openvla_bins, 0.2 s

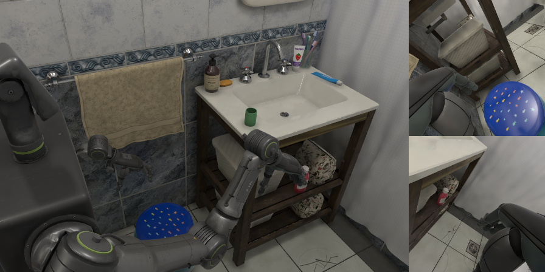R 251 162 1135, -2 81 59, 89 -25 38, 114, tips 18 -13 147, 25 124 148, 5 125 149, -15 125 145, -33 123 122. L -296 199 1420, -2 81 59, -89 25 -38, 114, tips 18 13 147, 28 -124 148, 8 -124 149, -12 -47 79, -26 -46 71. Camera 1558, 2 -81 -59

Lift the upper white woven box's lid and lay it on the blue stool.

127 140 137 128 128 128 255 128 128 128 128 128 128 128 128 128 128 128 128 128 128 128 127 140 137 128 128 128 255 128 128 128 128 128 128 128 128 128 128 128 128 128 128 128
